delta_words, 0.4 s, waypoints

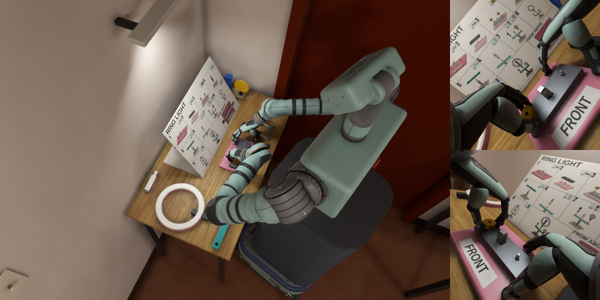R 99 1338 794, -6 91 -41, -100 -4 6, 76, tips 13 -6 104, 20 83 105, 7 83 105. L 58 1321 690, -2 100 0, 85 2 -52, 20, tips 14 -22 104, 20 -54 105, 5 -55 105. Base. Camera 1364, 1 87 49, 100 -1 0

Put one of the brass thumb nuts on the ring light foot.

R right 2 down 12 near 2 tipright 2 open 1t499502500i500500500m492504502 L right 0 cw 2 close 15t499487497i499508498m500508497 B500500500
